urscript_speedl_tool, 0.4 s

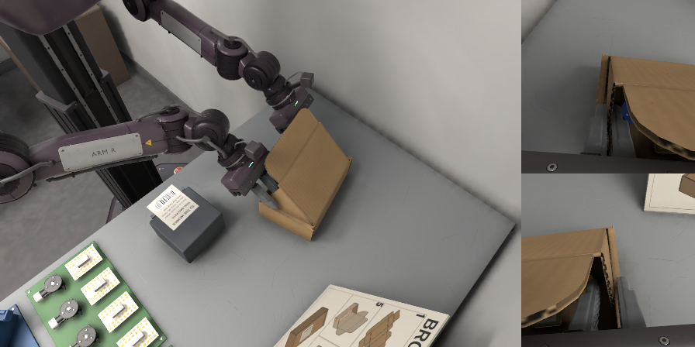R 22 657 354, 61 70 -37, -53 2 -85, 17. L 121 655 518, 61 70 -37, -50 -2 -86, 2. Base. Camera 749, -1 84 54, 100 2 0

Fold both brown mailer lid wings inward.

speedl(in_tool([-0.009, 0.002, 0.005, 0.01, 0.76, -0.03]), a=5) # right
rq_move(215) # right
speedl(in_tool([0.000, 0.000, 0.000, 0.00, 0.00, 0.00]), a=5) # left
rq_move(255) # left
set_base([0.000, 0.000, 0.000])
